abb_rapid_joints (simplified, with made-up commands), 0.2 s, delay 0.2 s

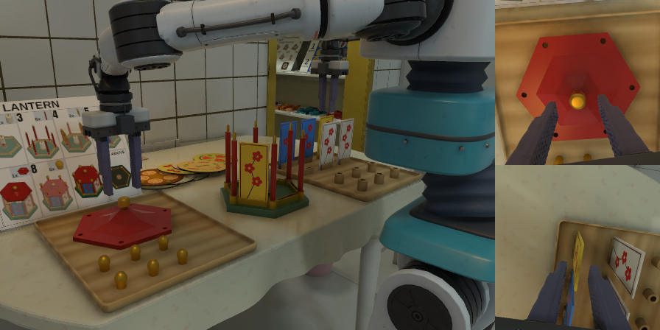R joints 93 46 -99 48 -84 87 -84, 579 -460 191, -1 0 -100, -100 7 1, 30. L joints 78 45 -88 66 85 -81 22, 561 354 102, 0 0 -100, 0 -100 0, 56. Torso joints 393. Base. Camera -203 745 391, 67 -69 -28, -71 -70 1
T_ROB_R: MoveAbsJ [92.9,45.6,-98.7,47.6,-84.0,86.9,-84.4], v10, fine, tool0;
T_ROB_R: g_MoveTo 30.4;
T_ROB_L: MoveAbsJ [78.2,44.7,-88.0,66.4,84.7,-81.1,22.1], v10, fine, tool0;
T_ROB_L: g_MoveTo 55.8;
Set_torso [392.6];
Set_base [0.0,0.0,0.0];

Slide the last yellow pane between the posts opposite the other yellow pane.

T_ROB_R: MoveAbsJ [89.3,44.9,-98.7,46.5,-84.1,83.3,-84.3], v200, fine, tool0;
